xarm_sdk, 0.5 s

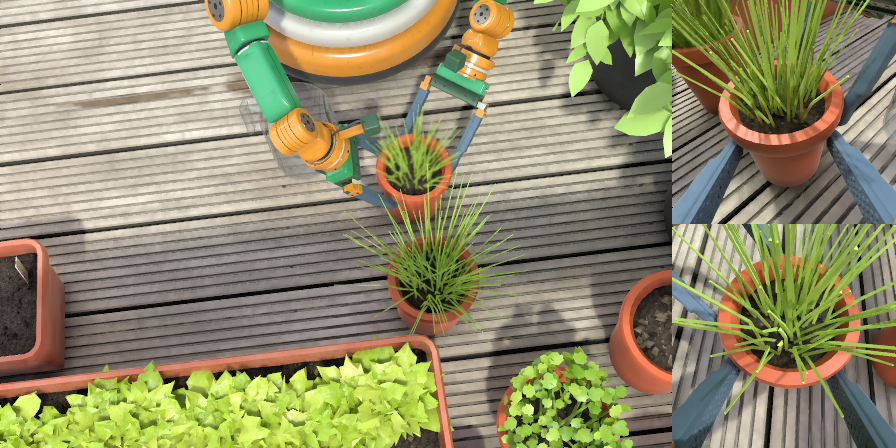R 425 20 97, 1 56 -83, 100 -1 0, 80. L 391 93 100, 67 -51 -54, -61 -79 0, 80. Camera 1012 -49 1400, -37 -1 -93, 11 99 -6
right.set_servo_cartesian([425.4, 20.4, 97.3, 179.9, -34.4, 89.3])
right.set_gripper_position(850)
left.set_servo_cartesian([390.7, 93.3, 100.3, -179.7, -57.5, -37.8])
left.set_gripper_position(850)

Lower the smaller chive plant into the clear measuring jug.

right.set_servo_cartesian([402.6, 27.4, 134.2, 180.0, -35.3, 90.7])
left.set_servo_cartesian([373.3, 84.8, 137.2, -180.2, -57.9, -38.8])
left.set_gripper_position(846)
